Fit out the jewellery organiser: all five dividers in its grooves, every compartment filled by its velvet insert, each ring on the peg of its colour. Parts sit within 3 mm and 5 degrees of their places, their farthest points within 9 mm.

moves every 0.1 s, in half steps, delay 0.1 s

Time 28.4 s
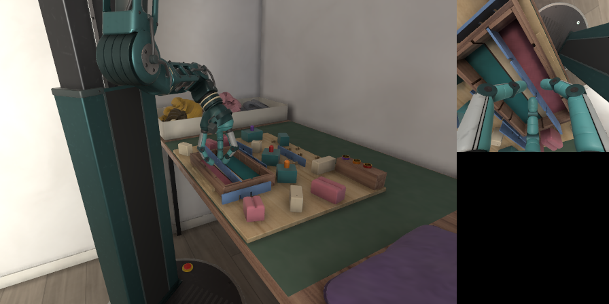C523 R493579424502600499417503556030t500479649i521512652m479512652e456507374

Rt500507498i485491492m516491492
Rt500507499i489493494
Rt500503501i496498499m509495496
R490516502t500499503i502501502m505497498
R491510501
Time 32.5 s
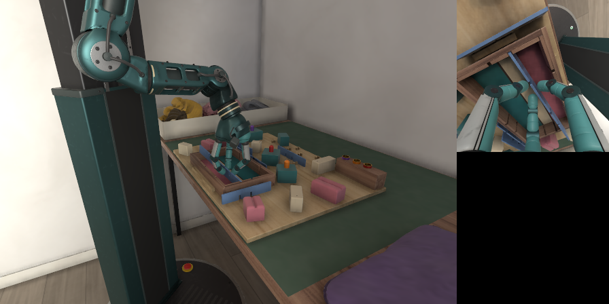C523 R499583414488599506413487547019t500482653i516509652m485509653e439506381

hold
Rt500503500i498499500m503499500
Rt500505500i496498500m504497500
Rt500505500
Rt500505500i496498500m505497500
Rt500505500i496498500m505497500
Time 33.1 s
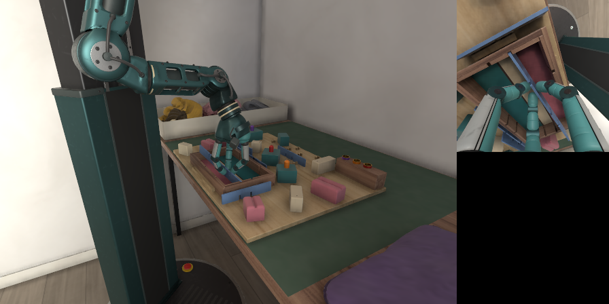C523 R499583414488599506413487547011t500487653i513507652m488507653e439506381

Rt500505500i496498500m505497500
Rt500501500i500500499m505497500
Rt500504498i494496497m506497497
Rt500513492i483490489m516491488
Rt500521487i473485481m525486479
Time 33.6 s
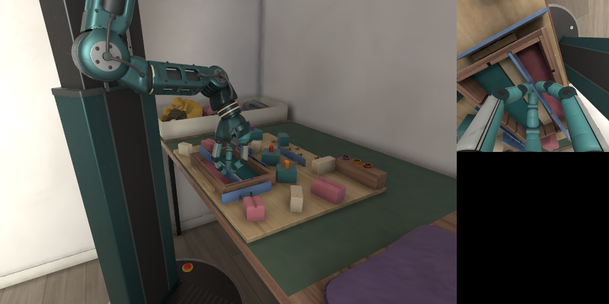C523 R499583414488599506413487547004t500491652i512507653m493504653e439506381

Rt500521486i471483478m527485477
Ri472484478
hold
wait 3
R500498500
R500496500498500499500
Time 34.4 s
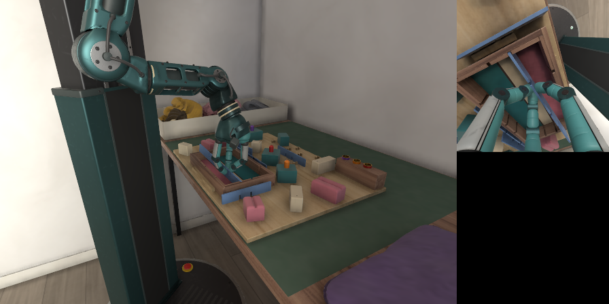C523 R499583414488599506413487547000t500494651i510506652m494503651e439506381

R500492500496500498500
R502490501496500498500
R502490501496500498500
R502490501495502496500
R502490501495504496500
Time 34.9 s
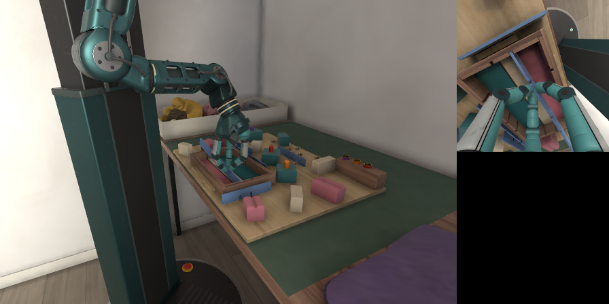C523 R500581414490599504413489547000t500494651i510506652m495503651e440506380

R502490501496504498500
R504492502496506498500
R504494502496506498500
R504496502498506499500
R504496502498506499500
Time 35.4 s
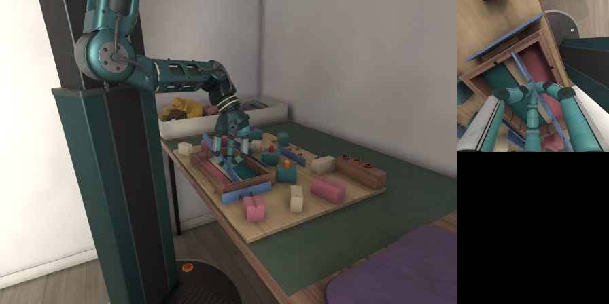C523 R500579414492600501415492552000t500494651i510506652m495503651e442506379

R504496502498506499500
R501498503500504500500
R501500503500502500500
hold
hold
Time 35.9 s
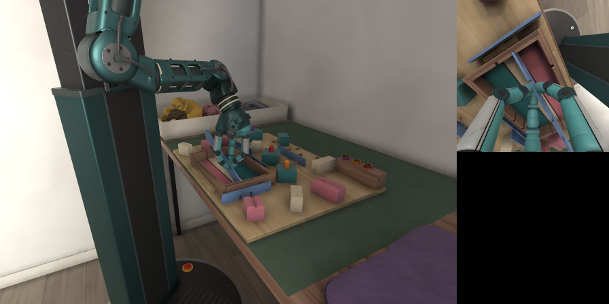C523 R501579415492600501417493555000t500494651i510506652m495503651e443507380

R500498500
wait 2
R500500500
R500502500502500501500
R500506500
R500508500503500503500
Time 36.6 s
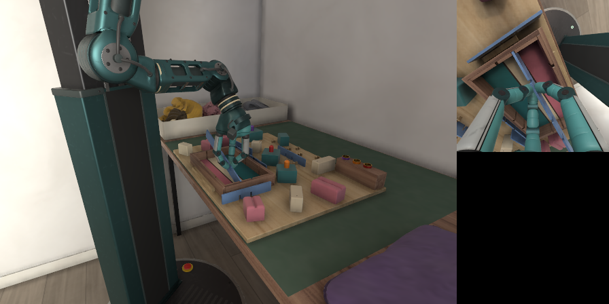C523 R501579415492600502417492555000t500494651i510506652m495503651e443507380

R500510500505500504500
R498510499506500502500
R498512499504500502500
R500510500504500502500
R500508500504500502500
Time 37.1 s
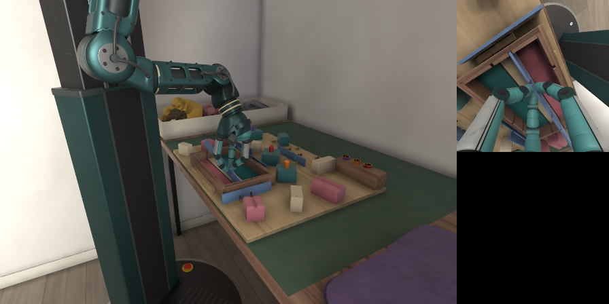C523 R501582415489599506417488555000t500494650i510506652m495503651e442507382

hold
R501504498502500501500
R501502498
hold
hold
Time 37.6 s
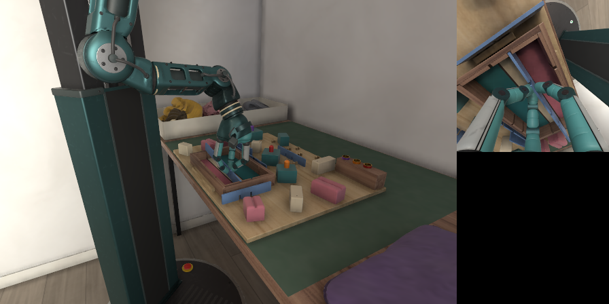C523 R501583415489599507417486554000t500494650i510506652m495503651e441507383

Rt500516489i475486481m523487481
R500502500t500505496i487492491m510494492
Rt500492501i501501499m495503500
Rt500487502i506504500m489506501
Ri507504501m489507502
Rt500492502i507504501m489506502
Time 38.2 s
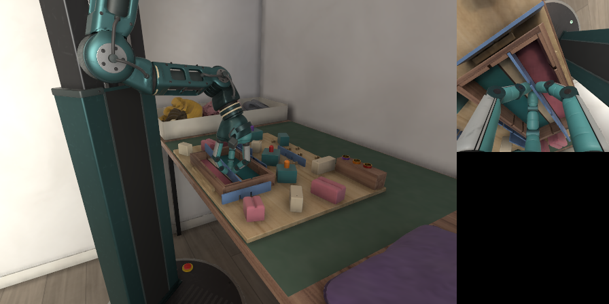C523 R501583415489599507417486554012t500485651i513508652m489506651e441507382

Rt500497501i503502501m496503501
Rt500499500i501500500
Ri499499500m501499500
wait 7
R499500502
R498498506
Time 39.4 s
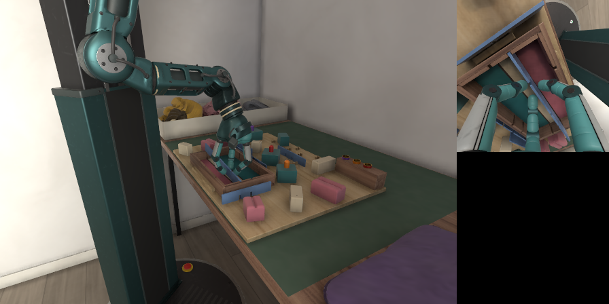C523 R501583415489599508417486554023t500480652i517510653m483510653e441507383

R495498511
R491496520
R487496527
R485496531
R485496531
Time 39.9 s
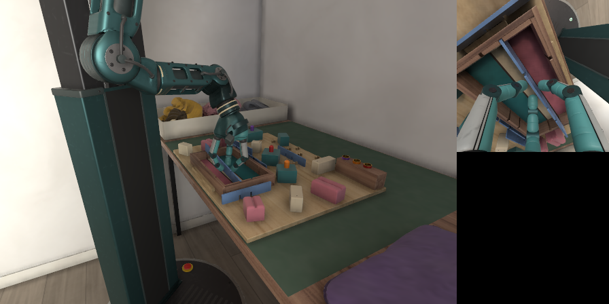C523 R498582420489599507417487554022t500480652i517510653m483510653e444507380

R486496529
R488496523
R491498516
R494498508
hold
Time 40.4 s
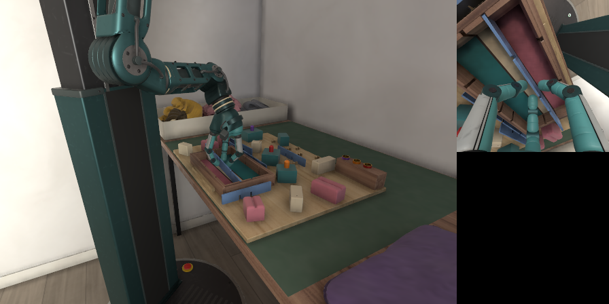C523 R495581426489599507417487555022t500480652i517510653m483510653e450508379

hold
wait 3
R500502500t500504500i496497500m505497500
hold
R500502500502500501500t500504500i495497500
Rt500505500i495497500m505497500
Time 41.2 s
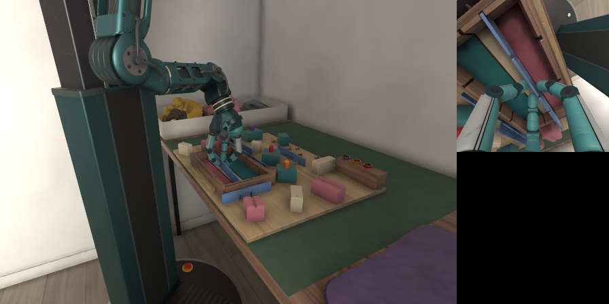C523 R495582426488599508417486554015t500484652i514508653m487508653e450508379

R500500500i495497500m505497500
Rt500504500i495497500m505497500
Rt500505500i499499499m501499499
Rt500505500
Rt500505500
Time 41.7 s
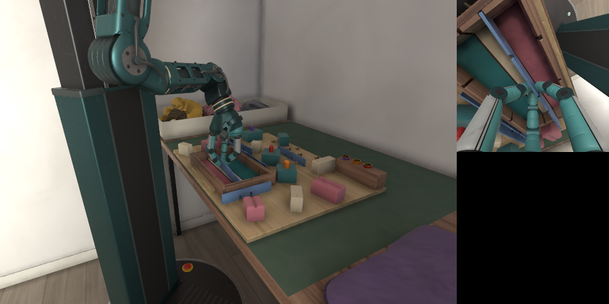C523 R495582426488599508417485554007t500489653i511506654m490506653e450508379

Rt500506500
R499500502t500508495i487493493m511494494
R498498504t500515490i477487485m521488486
R498498506t500518487i473484481m524486482
R496498509i474485481
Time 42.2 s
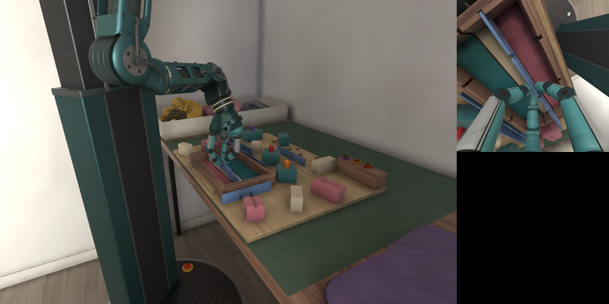C523 R495582426488599508417486554000t500493652i510506653m494503651e450508379

R496498509t500520486i472484478m524486480
R497498507i471483477m525486480
hold
R498500504
hold
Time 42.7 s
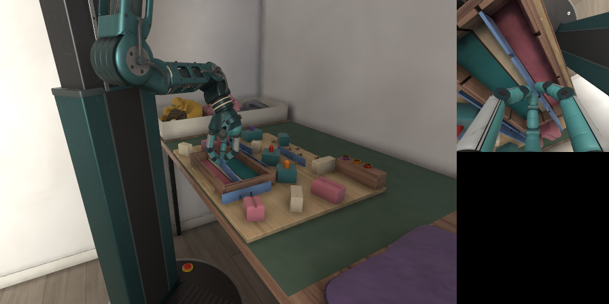C523 R494581427488599508417486554000t500494651i510506652m494503650e451508379

hold
hold
hold
R500498500
R500496500498500499500
R499492502495500496500
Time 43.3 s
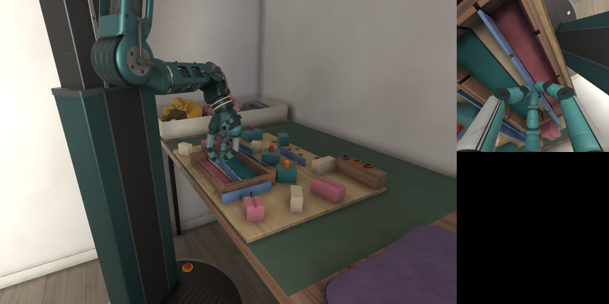C523 R494581428488599508417485554000t500494651i510506652m494503650e451508379

R498490504493500495500
R498490504493502497500
R499488502493502497500
R499488502493500497500
R499488502493500497500
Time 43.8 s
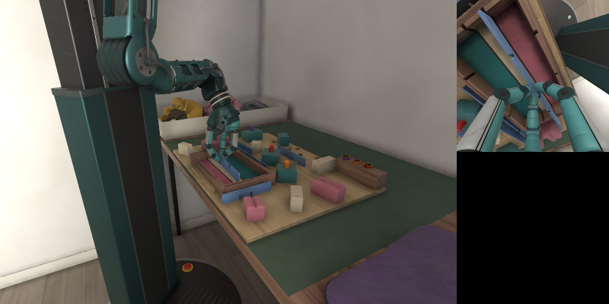C523 R494579428491600504417491556000t500494651i510506652m494503650e454508379

R499492502494500498500
R500496500496500498500
R502498494
R506500492
R504500491
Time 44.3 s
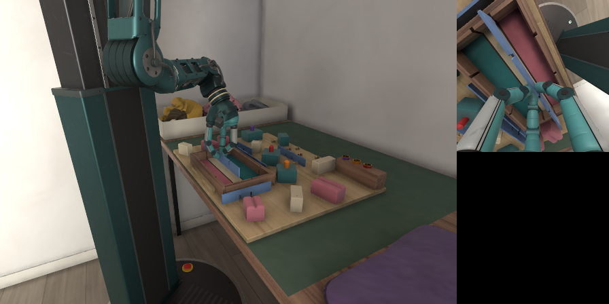C523 R494577428494600498417496556000t500494651i510506652m494503650e456509380

R503500493
hold
hold
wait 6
R500502500
R500504500
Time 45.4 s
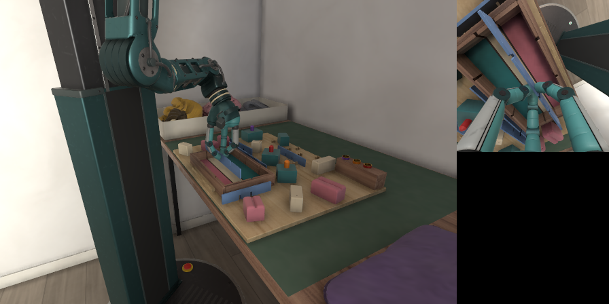C523 R495577427494600498417495556000t500494651i510506652m494503650e455509379

R500504500
R500504500503498499500
R501504498
R499506497500500500500
R500508500
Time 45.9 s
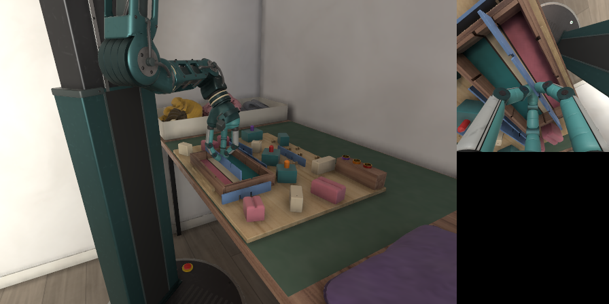C523 R495578426494600499417495555000t500494651i510506652m494503650e454508379

R499512502
R500512500
R500512500
R500512500
R498510499
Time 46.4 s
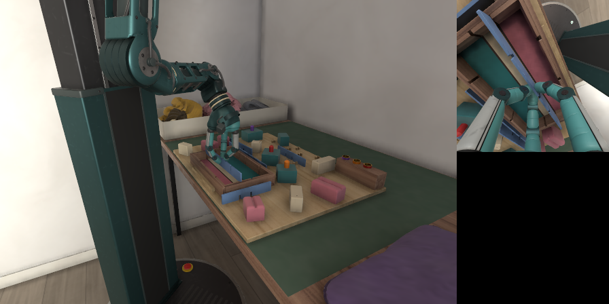C523 R495581427494600499417495555000t500494651i510506652m494503650e455509379

R498506499
R500504500
hold
hold
hold
R498504499
